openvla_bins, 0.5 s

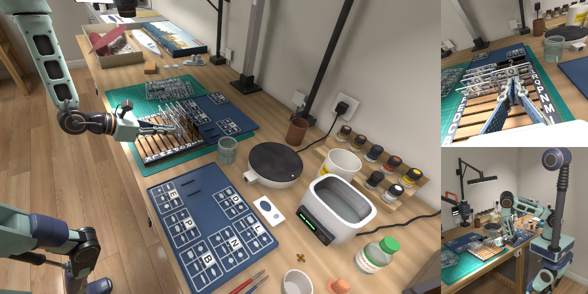R -183 -59 764, 73 4 68, 53 60 -60, 2. Base. Camera 1338, 6 -73 -68

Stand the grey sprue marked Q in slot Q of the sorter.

126 133 129 140 123 135 0 128 128 128
